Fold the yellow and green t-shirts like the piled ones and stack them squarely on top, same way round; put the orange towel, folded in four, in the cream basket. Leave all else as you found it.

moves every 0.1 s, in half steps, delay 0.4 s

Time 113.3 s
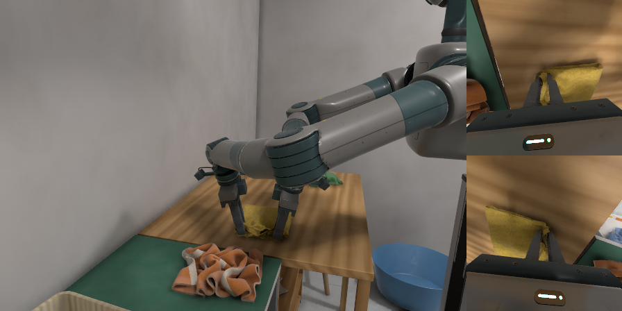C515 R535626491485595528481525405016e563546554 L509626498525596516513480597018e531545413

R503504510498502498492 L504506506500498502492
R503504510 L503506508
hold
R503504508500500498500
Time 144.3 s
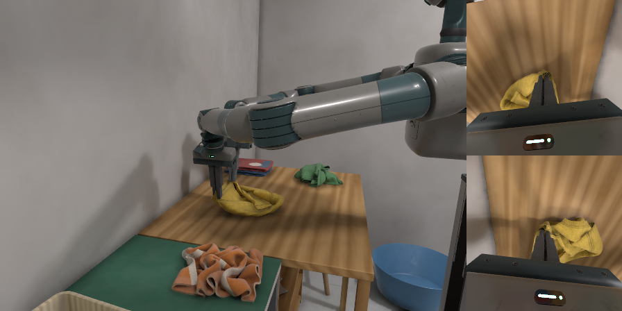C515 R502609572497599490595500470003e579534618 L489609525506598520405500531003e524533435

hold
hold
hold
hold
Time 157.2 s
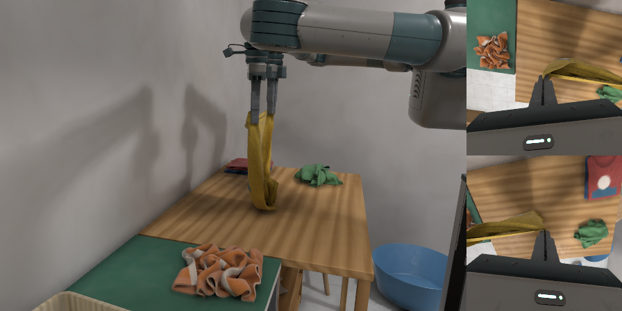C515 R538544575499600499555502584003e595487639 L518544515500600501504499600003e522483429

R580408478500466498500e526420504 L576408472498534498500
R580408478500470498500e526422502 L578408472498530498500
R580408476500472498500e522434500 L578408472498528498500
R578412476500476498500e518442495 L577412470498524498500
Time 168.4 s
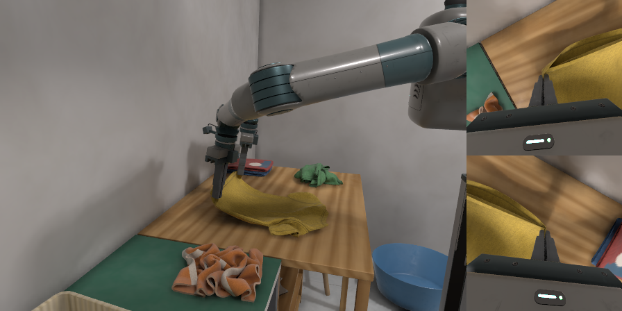C515 R508610588485599505505496600003e588519628 L487609522485599505554504584003e524516441

R465522513503500508500 L463524509
hold
hold
hold
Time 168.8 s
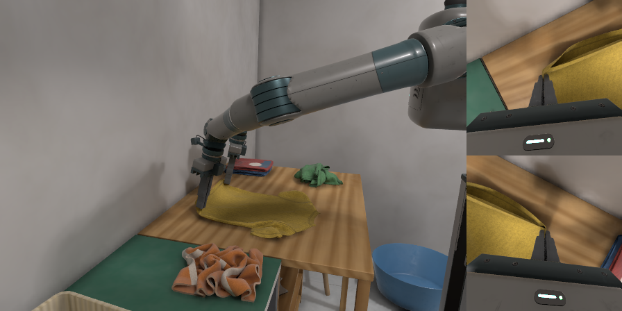C515 R495620592479597507505494600003e583525619 L473620526479597507554506584003e526523451

hold
hold
hold
hold
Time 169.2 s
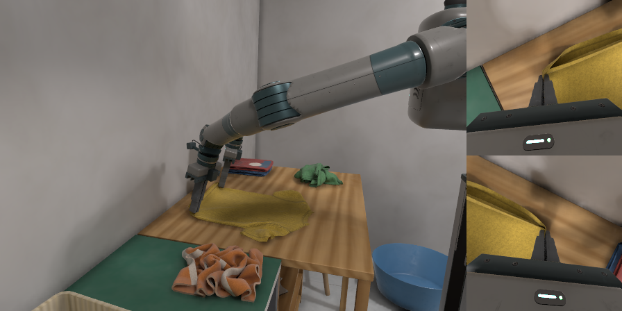C515 R490623593476597508505493600003e582527616 L469623527475597508554507584003e527525454

R493502510500500500527 L490502495500498500527
R487504519 L481506492
R482502527500502500500 L471504488500496500500
R484496531500504500500 L469498484500494500500
R490486531498506502500 L474486478502492500500
R494480528498508502500 L478480474502492500500
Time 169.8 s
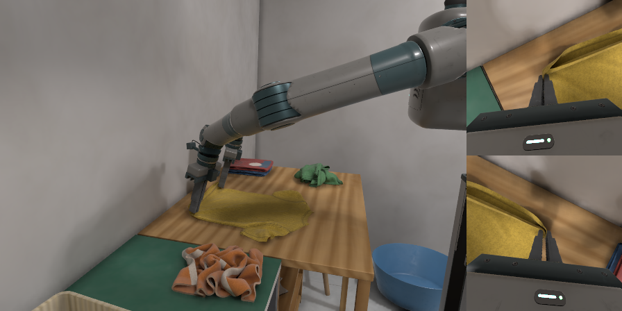C515 R490623594475597508505493600024e582527616 L468623527475597508553507584009e527525454

R498482520 L486482479502492500500
hold
R504496504500502500500
hold
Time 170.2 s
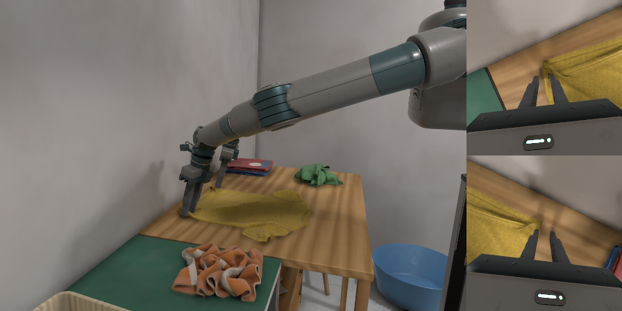C515 R487624598476597508507493600030e581528614 L464624525475597507551507585030e528526456

hold
hold
R510480495500504500500 L506482496502498500500
R519462489498508498500 L508464495502494500500
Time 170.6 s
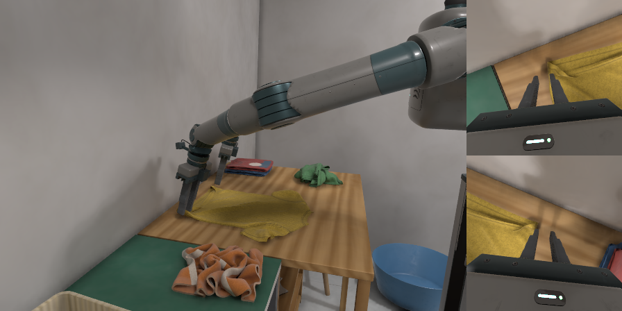C515 R486622601475597508510495599030e581527615 L461622523475597507548506587030e527525454

R532434480496514498500 L513440491504490500500
R542416471494516496500 L517424489504486498500
R551404464494518494500 L519418489504484498500
R556402456493516491500 L521418492504486498500
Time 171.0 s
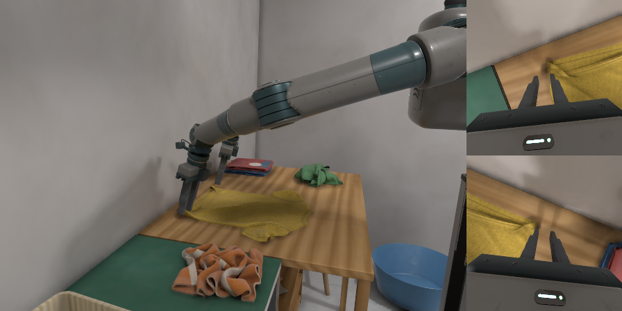C515 R487621601476597508511495599030e581527616 L461621523475597508548505588030e527525454

R558404450493514491500 L519424493504488498500
R558408444495510490500 L517430493502490498500
R559412436495508490500 L514434495502492498500
R557414430495508490500 L515438493502492498500
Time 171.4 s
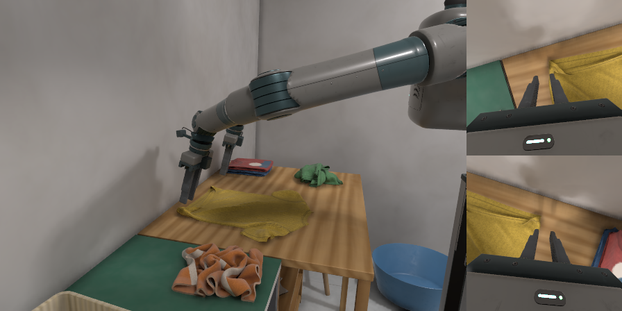C515 R493608597478597508520497598030e584520622 L464610521475596508541503591030e525519448

R558420426495506490500 L514442495
R556422420495506488500 L514446495500494498500
R555428414495504488500 L512450495
R551430410495504488500 L512454497500496498500
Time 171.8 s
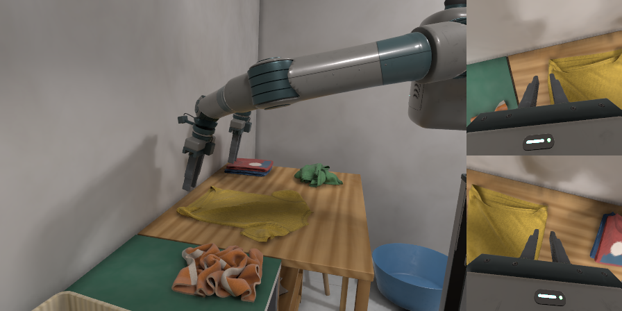C515 R502594588483598506525499597030e586513627 L466599520475596508536502593030e523512443

R551436406495504488500 L512460497502496498500
R549442403497504488500 L510464497
R550446399497502488500 L508468497500498498500
R548452401497502488500 L506476496500498498500
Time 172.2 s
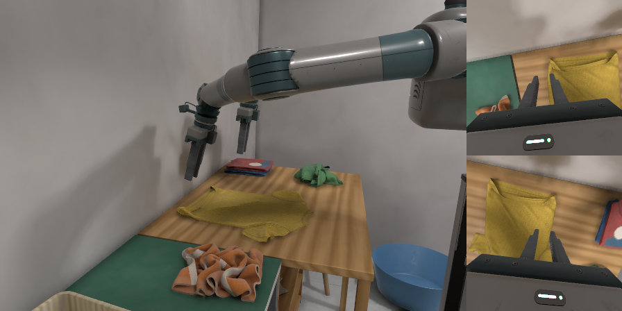C515 R511582576489599504528500596030e584507627 L468590520475597508533501594030e522507440

R541460413497500490500 L506482498
R533470430497500492500 L504488498
R523482456
R514492479498500496500
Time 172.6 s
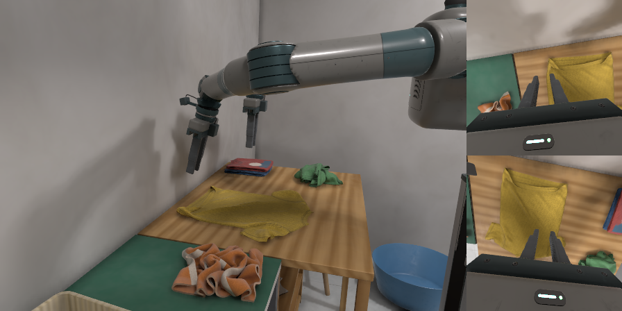C515 R518573560495600502530500595030e580503623 L469585519476597508531500595030e522504438

R507496492
hold
hold
hold
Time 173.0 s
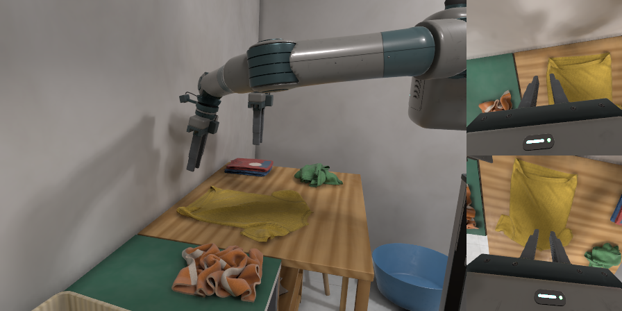C515 R523568549499600501530500595030e576500617 L469583519477597508531500595030e522503438

hold
R502500500
R500500502 L502498500
hold
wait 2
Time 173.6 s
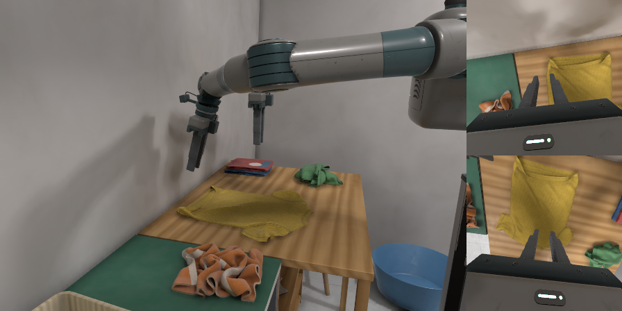C515 R523568549500600500530500595030e575500616 L469583519477597508531500595030e522503438

hold
R502502500 L502502500
R502514500e498516498 L502512500e499518510
R502530500e498534498 L502530500e499534510
R502550500e498554498 L502548500e499554510
R502562500e500566498 L502562500e499566510
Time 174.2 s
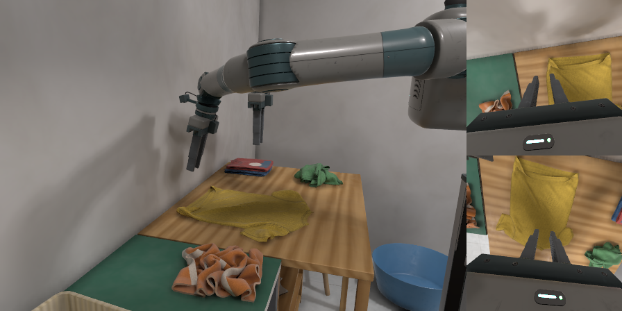C515 R523568549500600500530500595030e575500616 L469583519477597508531500595030e522503438

R502572500e500570498 L502570500e501572510
R502562500e500562498 L502562500e501564508
R504552500e498554498 L504552500e501556508
R504544500e498548498 L504544500e499550508
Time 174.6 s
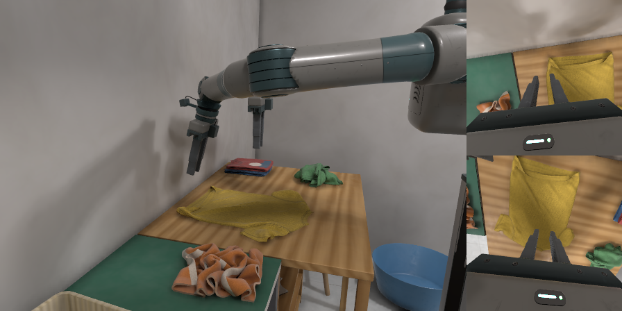C515 R523573549500600500531500595030e575504616 L469587519477597508531500595030e522507438

R504548498e498554498 L504548498e499554508
R502550500e498554498 L502550498e499556508
R502546500e498552498 L502546498e500554506
R502532500e498542498 L502532500e500544506
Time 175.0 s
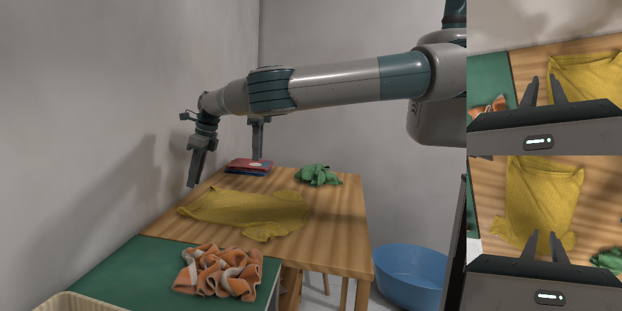C515 R523583549500600500531500595030e575514616 L469598519477597508531500595030e522517438

R502514500
hold
hold
hold
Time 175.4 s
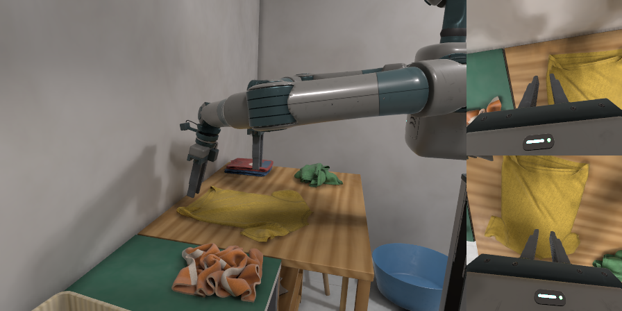C515 R523591549500600500530500595030e575522616 L469606519477597508531500595030e522525438

hold
hold
Le499494508
Le497482510
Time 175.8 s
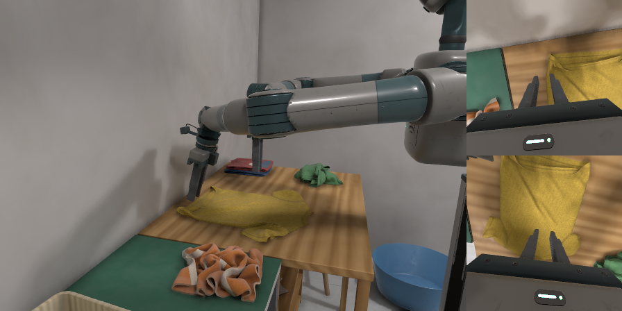C515 R523593549500600500530500595030e575525616 L469608519477597508531500595030e522528438

Le497468512
R503500492500502500510 L500496500500500500508
R502502476500504500500 L500496502500500498500
R500510454500508500500 L498496504500502496500
R498516426502512500500 L495498508498502494500
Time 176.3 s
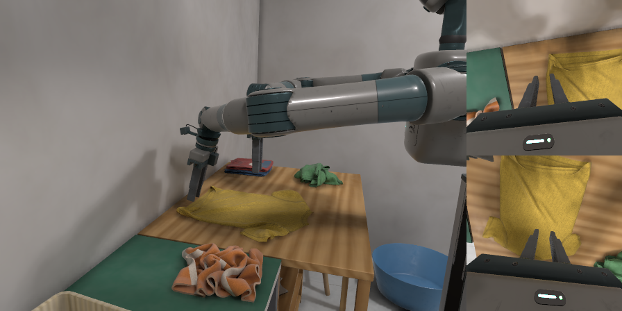C515 R523593549500600500531500595030e575525616 L469608519477597508531500595030e522527438

R497518406502516500500 L493496510499502492500
R498520392502518498500 L491496511499502492500
R499522388502518498500 L491496509501502492500
R499522386502518500500 L491496511501502492500
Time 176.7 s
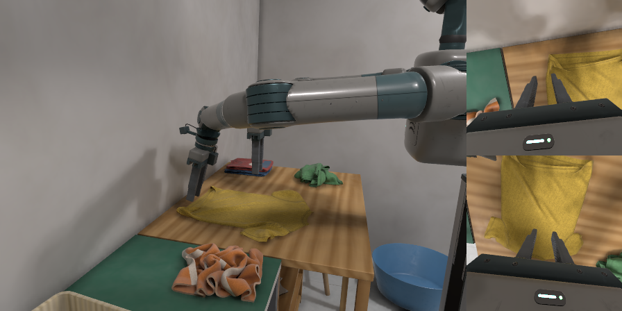C515 R523594546500600500532500595040e574526614 L469608520477597508531499595038e521523439

R499522388502518500500 L491496511501504492500
R499522388502518500500 L491494511501504492500
R499522388502518500500 L491494511501504492500
R499522388502518500500 L491494513499502492500
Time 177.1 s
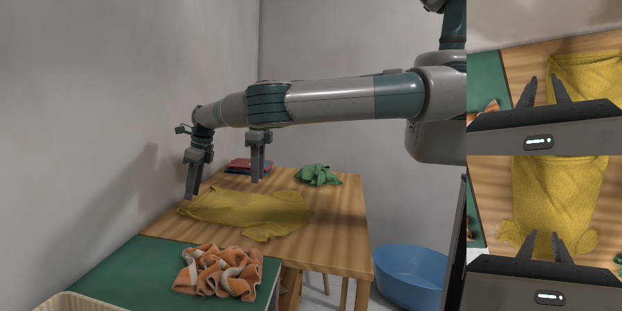C515 R522597531501600501541498591040e567528601 L467608521482598508532499595038e521524443

R499522388502520500500 L491496511499502492500
R499522388502520500500 L491496511499502492500
R498520394502518500500 L493496512500502494500
R499516410502514502500 L495496510500502494500
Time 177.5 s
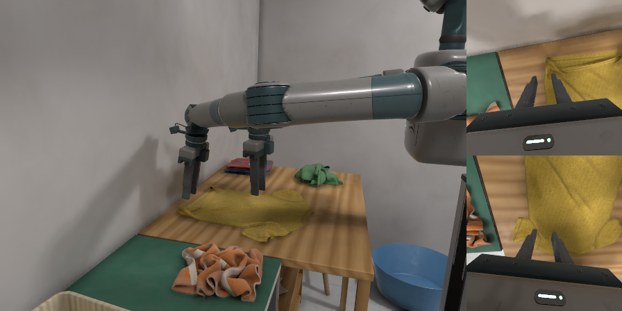C515 R522601512502600503550496587040e562531584 L465608523487599508534496594038e522525448

R499512434500510502500 L497496508
R501506462
hold
hold
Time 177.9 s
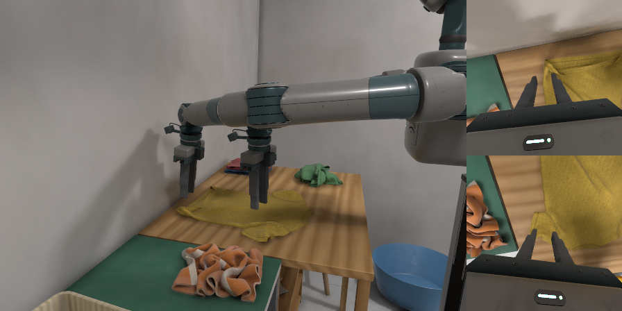C515 R521605494504600504559494581040e559533566 L463607525492599508535495594038e522525453

hold
R504498500500500500500
hold
R502504500e500512498 L502504500e501514510
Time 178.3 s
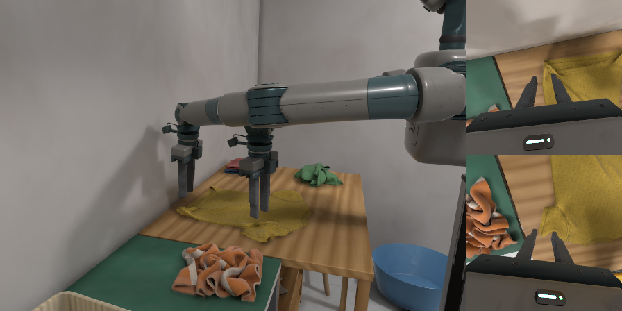C515 R521607486503600504563494578040e559534558 L463607526494599508535494593038e522526456

R502520502e500526498 L502520500e501530510
R502540502e500544498 L502540500e501548512
R502556502e500558498 L504556500e503560512
R502562502e502562498 L504562500e501566510
R502560500e500562498 L504560500e503564512
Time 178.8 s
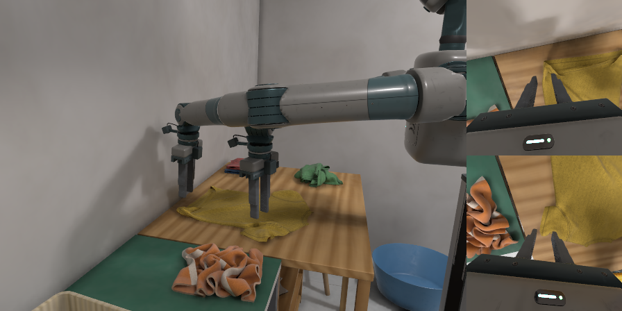C515 R521608485503600504563495578040e559534557 L463607526494599508535494593038e522526456

R504556500e500560498 L504556502e501562512
R504548500e500556498 L502548500e501558510
R504534500e500544500 L502532502e501546508
R502516502
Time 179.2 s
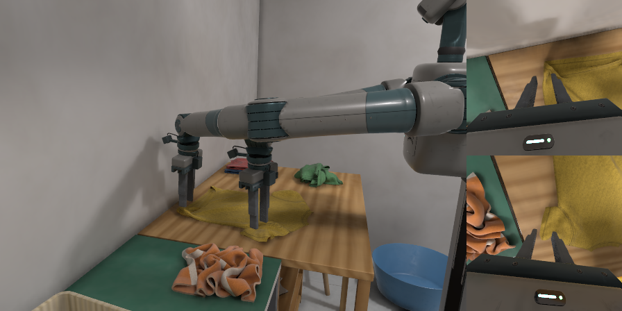C515 R520617486503600504563494578040e559542557 L463617526494599508535495593038e522534456

hold
L504498500
hold
hold
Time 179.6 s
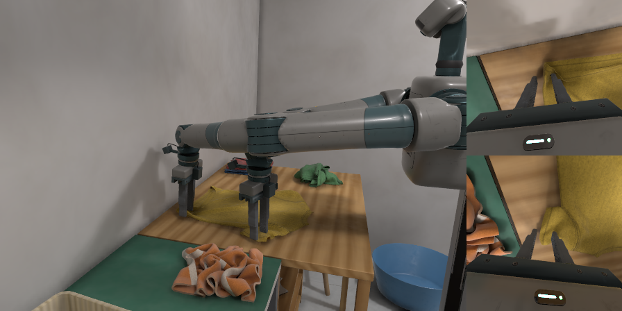C515 R521624485503600504563494578040e559551557 L462624526494599508535494593038e522542456

hold
hold
L504498500e499492514
Le499486514
R502498500 Le499480516
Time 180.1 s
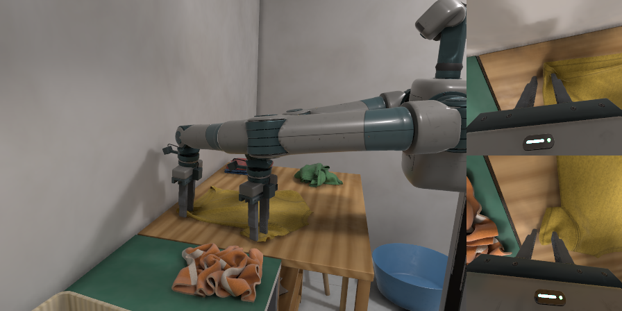C515 R521625486503600504563494578040e559552558 L462624526494599508535494593038e522543456

R500502498 L504502506
R500508496 L505508512
R500510496 L505510512
hold
hold
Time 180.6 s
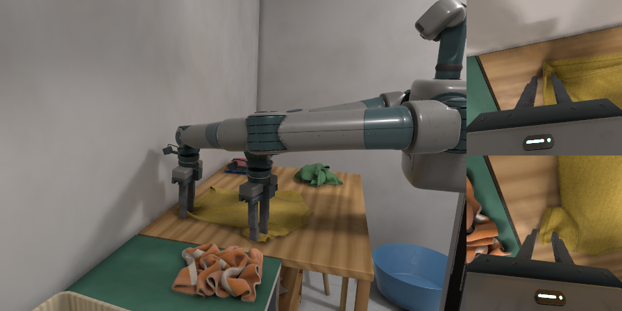C515 R521625486503600504563494578040e559552558 L463625526494599508535495593038e522541457

hold
hold
hold
hold
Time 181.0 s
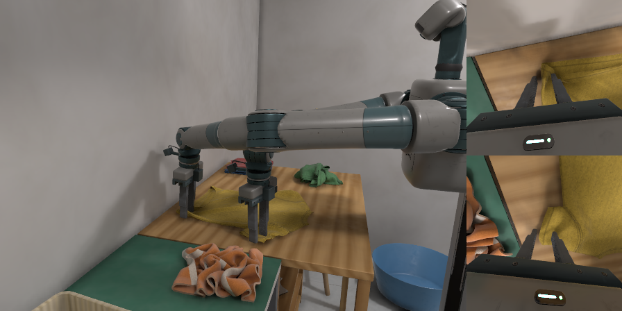C515 R520626485503600504563494578040e559553556 L463626527494599508535494593038e522541458

hold
R502498504
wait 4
R504500500
R504502500 L502502500
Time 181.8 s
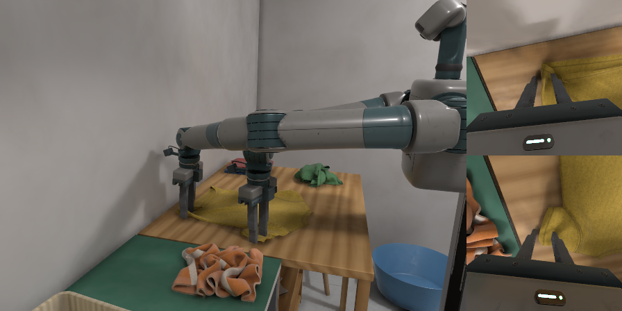C515 R520626485503600504563494578040e559553557 L463626527494599508535494593038e522541459

R504504500 L502504500
R502504500 L502506502
R502506502 L504506502
R502506502 L504506502
R502506502 L504506500
R502506502 L502506500
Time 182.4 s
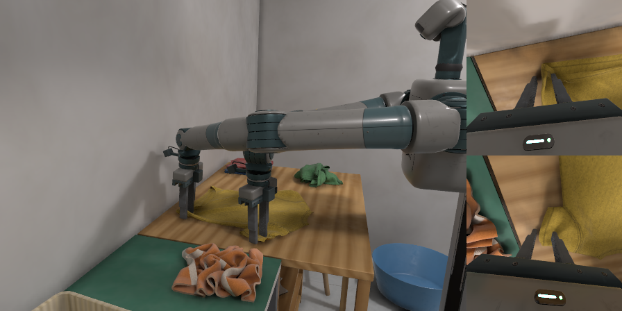C515 R520627485503600504563494578040e559553557 L463627527494599508535494593038e522541459

R502506502
hold
hold
hold
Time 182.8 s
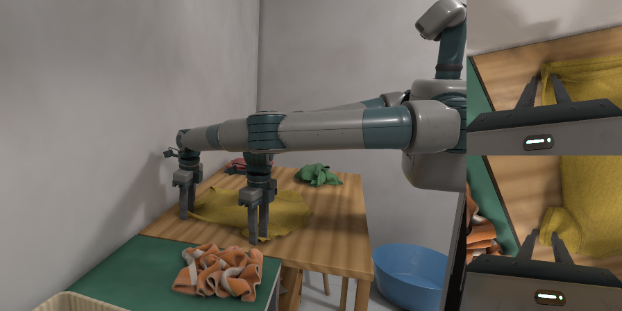C515 R520628485503600504563495578039e559554557 L463628527494599508535494593038e523542459

R504506504500500500486 L504506504500500500487
R509506509 L505506508
R511504513502500500497 L507504513
hold
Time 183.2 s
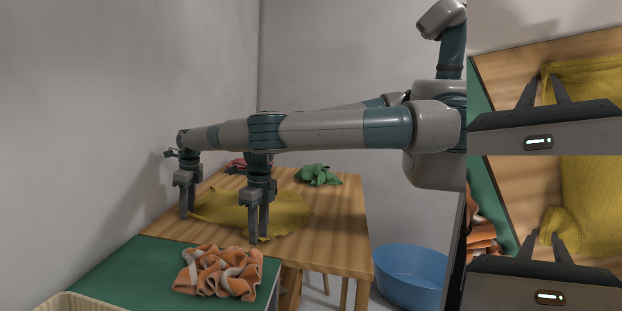C515 R520628485503600504563495578039e559554557 L463628527493599508535495593038e523542459

hold
hold
hold
hold
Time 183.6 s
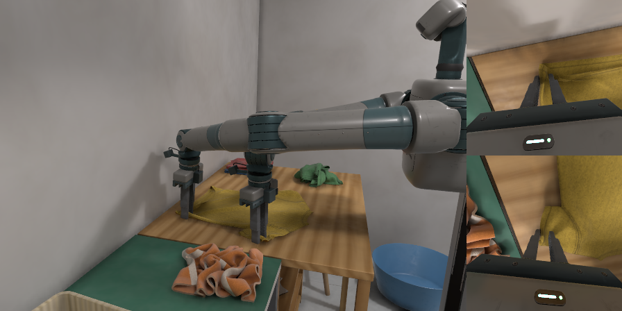C515 R521628486503600504563495578023e559554558 L463628528494599508535495593024e523542460

R504504504500500500490 L504504502500500500490
R506502506 L506504506
R507504509498500500497 L507504509498500500497
R507504509500500500493 L507504511
hold
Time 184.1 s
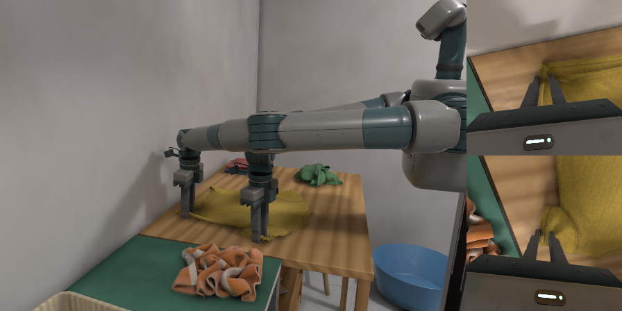C515 R521628486503600505563494578023e559554558 L463628529494599508535494593019e523542460

R506504504500500500508
hold
hold
hold
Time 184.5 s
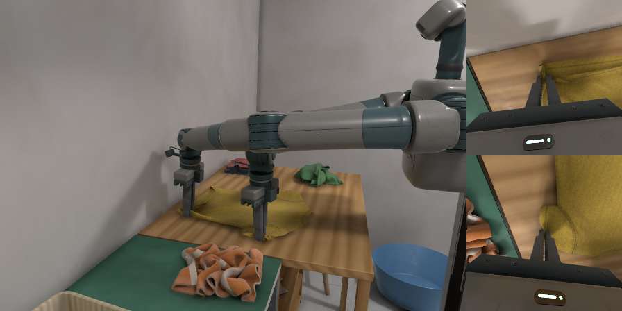C515 R522628487503600504562495578005e559554560 L464628530494599508535495593012e523542461

hold
R504504504500500500494 L504504502500500500494
R506504506500500500494 L506504504500500500494
R507504509 L506506506
hold
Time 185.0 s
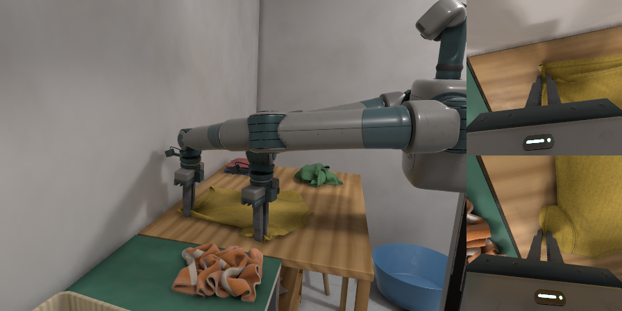C515 R522628487503600504562495578012e559554560 L464628530494599508535495593012e523542462

hold
L506504502
hold
hold
